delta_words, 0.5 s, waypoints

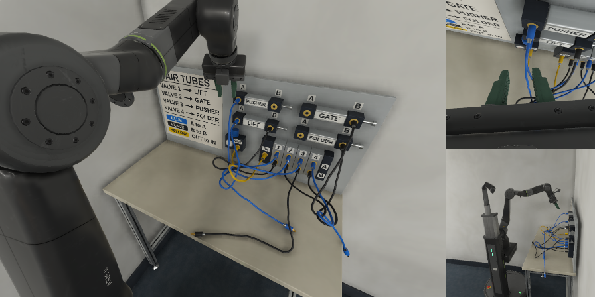R 12 219 577, 8 89 45, 98 0 -17, 32. Base. Head -63 37. Camera 1417, 0 60 80, 100 0 0

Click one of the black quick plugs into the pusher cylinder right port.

R left 63 down 10 near 155 tipnear 1 ccw 30 B500500500 E501500
